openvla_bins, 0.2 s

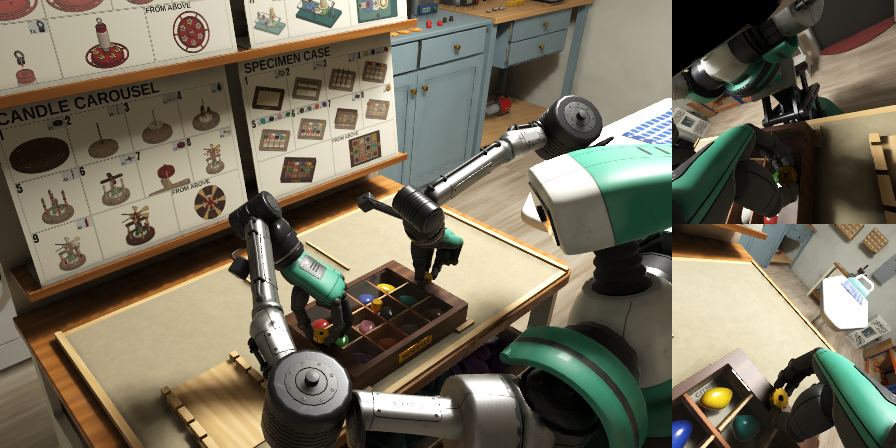R 168 96 1109, -1 86 51, 53 -43 73, 21, tips 15 28 124, 24 64 125, 6 63 125, -11 43 56, -22 41 51. L -25 177 964, 1 86 50, -96 -14 25, 19, tips 15 -29 124, 23 -63 125, 6 -64 125, -10 -43 56, -22 -42 51. Base. Camera 709, 1 -86 -50

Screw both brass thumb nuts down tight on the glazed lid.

127 129 128 128 104 114 58 126 123 129 128 130 128 128 130 128 128 128 128 128 128 128 128 128 128 127 104 114 52 128 137 130 128 125 128 128 124 129 128 128 128 128 128 128 128 128 128
